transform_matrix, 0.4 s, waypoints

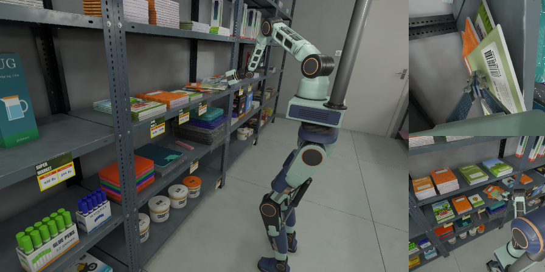R 721 -299 997, 91 10 -40, -40 -5 -92, 0. Base. Camera -66 1200 1263, 45 -81 -38, -86 -51 5
matrix: 0.114 -0.396 0.911 0.721 -0.993 -0.053 0.101 -0.299 0.008 -0.917 -0.399 0.997; gripper: 0.000
base: 0.000 0.000 0.000

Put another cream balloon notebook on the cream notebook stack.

matrix: 0.118 -0.415 0.902 0.708 -0.993 -0.054 0.105 -0.300 0.005 -0.908 -0.419 0.990
